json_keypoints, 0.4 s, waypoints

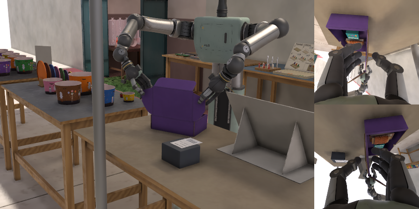R 662 -176 197, 0 64 -77, -100 3 2, 26, tips 0 -23 145, 23 20 147, 0 21 147, -23 20 147. L 666 148 196, -3 -64 -77, 100 -4 0, 25, tips 0 23 145, 23 -20 147, 0 -20 147, -23 -20 147. Base. Camera 2277 805 625, -84 -47 -25, -49 87 1
{"right": {"points": [661.6, -253.6, 289.3, 684.6, -177.1, 196.9, 638.7, -175.8, 198.0], "thumb": [0.0, -23.0, 145.0], "index": [23.0, 20.3, 146.6], "middle": [0.0, 20.6, 147.0], "ring": [-23.0, 20.4, 146.7]}, "left": {"points": [668.8, 225.4, 287.5, 687.9, 147.5, 195.6, 643.3, 149.1, 195.8], "thumb": [0.0, 22.8, 144.9], "index": [23.0, -20.4, 146.8], "middle": [0.0, -19.6, 146.9], "ring": [-23.0, -20.4, 146.7]}, "base": [0.0, 0.0, 0.000]}

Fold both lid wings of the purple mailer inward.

{"right": {"points": [660.8, -249.2, 283.8, 675.8, -172.6, 191.5, 646.4, -171.6, 192.2], "thumb": [0.0, -15.1, 145.0], "index": [23.0, 12.3, 146.6], "middle": [0.0, 11.0, 147.1], "ring": [-23.0, 12.4, 146.8]}, "left": {"points": [667.5, 220.6, 282.4, 678.7, 142.9, 190.6, 650.5, 143.9, 190.7], "thumb": [0.0, 14.9, 144.9], "index": [23.0, -11.2, 146.9], "middle": [0.0, -10.0, 146.9], "ring": [-23.0, -12.4, 146.8]}, "base": [0.0, -0.2, 0.000]}
